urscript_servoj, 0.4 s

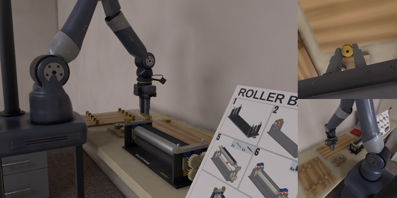R joints -5 37 102 0 41 0, 451 32 80, 0 0 -100, 9 -100 0, 25. Torso joints 496. Base. Camera -94 -979 337, 48 86 -17, 87 -49 0
servoj([-0.0811, 0.6531, 1.7829, -0.0020, 0.7098, -0.0078])
rq_move(196)
set_torso([0.496])
set_base([0.000, 0.000, 0.0000])

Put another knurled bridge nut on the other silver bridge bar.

servoj([0.0825, 0.4834, 1.7816, -0.0015, 0.8782, -0.3664])
rq_move(219)
set_base([0.000, 0.000, 0.0003])
